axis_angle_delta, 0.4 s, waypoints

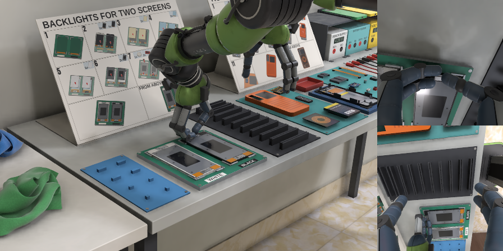R 435 -98 940, 0 0 -100, -100 -1 0, 115, tips 0 -66 146, 12 65 147, -12 65 147. L 511 68 812, 1 -4 -100, 9 -100 4, 4, tips 0 11 127, 12 -6 129, -12 -14 129. Base. Camera -379 924 1366, 67 -63 -39, -68 -73 3

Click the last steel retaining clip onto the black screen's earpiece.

right position: 0.2 0.1 -0.1; rotation: 0.22 0.14 -0.97 0.5; gripper: 11.4; thumb: 0.0 0.0 0.0; index: 0.0 0.0 0.0; middle: 0.0 0.1 0.1
left position: -0.1 0.2 -0.2; rotation: 0.13 0.55 -0.82 0.9; gripper: 0.0; thumb: 0.0 -0.3 0.0; index: 0.0 0.0 0.0; middle: 0.0 0.4 0.0
base: 0.0 0.0 0.0
